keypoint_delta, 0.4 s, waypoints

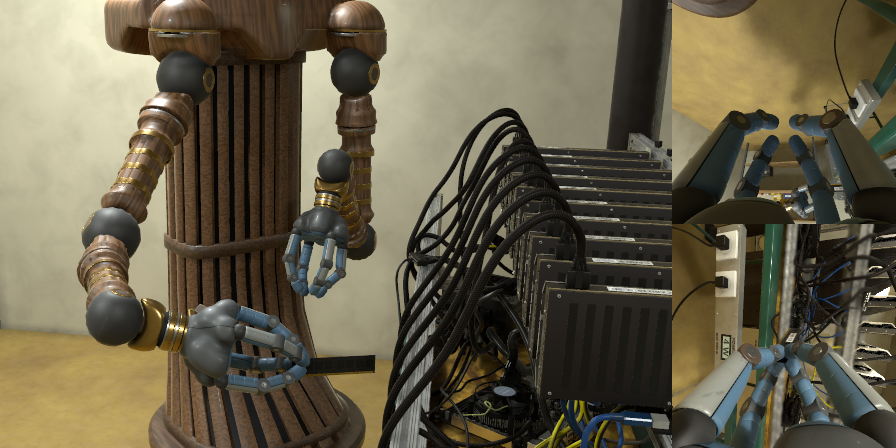R -49 536 1198, 93 31 19, 36 -66 -67, 2, tips 0 -10 179, 11 0 178, 0 12 179, -13 1 179. L -43 599 1733, -18 87 -47, 88 35 31, 28, tips 0 24 179, 24 0 179, 0 -24 179, -24 0 179. Camera 1392, 1 25 97, 100 -2 0

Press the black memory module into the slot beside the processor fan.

R500499500502497497499503503t498521486i471504478m509472480r525488483 L500598500496498499504501501i500500500m500500500r500500500
